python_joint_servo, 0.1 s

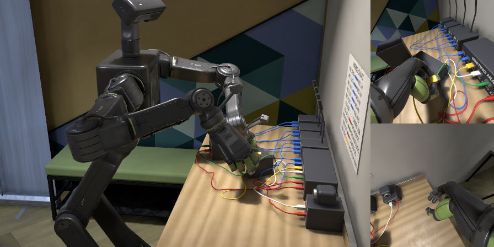R joints 119 97 -106 127 -109 73 -82, 416 -390 287, 29 47 -84, 60 -77 -22, 19, tips 15 30 124, 24 64 125, 6 64 125, -10 41 66, -21 39 60. L joints 83 6 -110 90 -120 109 6, 483 68 102, 42 3 -91, 1 -100 -3, 8, tips 18 -30 107, 18 -62 109, 6 -46 62, -10 -43 56, -22 -42 51. Torso joints 461. Base. Camera 353 -1452 794, -9 93 -35, 100 10 0
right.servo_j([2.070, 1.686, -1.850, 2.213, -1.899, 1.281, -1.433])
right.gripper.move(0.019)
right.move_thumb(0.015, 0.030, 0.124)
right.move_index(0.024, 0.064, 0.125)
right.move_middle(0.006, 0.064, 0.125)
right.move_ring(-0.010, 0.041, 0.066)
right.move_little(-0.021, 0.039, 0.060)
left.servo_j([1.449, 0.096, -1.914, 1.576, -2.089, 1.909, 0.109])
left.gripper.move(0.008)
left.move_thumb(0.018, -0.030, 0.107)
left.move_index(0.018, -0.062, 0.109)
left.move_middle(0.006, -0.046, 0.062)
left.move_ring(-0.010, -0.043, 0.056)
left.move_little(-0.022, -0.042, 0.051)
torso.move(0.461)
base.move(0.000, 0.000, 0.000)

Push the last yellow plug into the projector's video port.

right.servo_j([2.070, 1.688, -1.850, 2.213, -1.899, 1.279, -1.435])
right.gripper.move(0.020)
right.move_thumb(0.015, 0.029, 0.125)
right.move_index(0.024, 0.064, 0.126)
right.move_middle(0.006, 0.064, 0.126)
right.move_little(-0.021, 0.039, 0.059)
left.servo_j([1.449, 0.093, -1.914, 1.573, -2.089, 1.910, 0.110])
left.gripper.move(0.000)
left.move_thumb(0.018, -0.037, 0.103)
left.move_index(0.020, -0.052, 0.104)
left.move_little(-0.021, -0.041, 0.051)
base.move(-0.003, 0.009, 0.087)
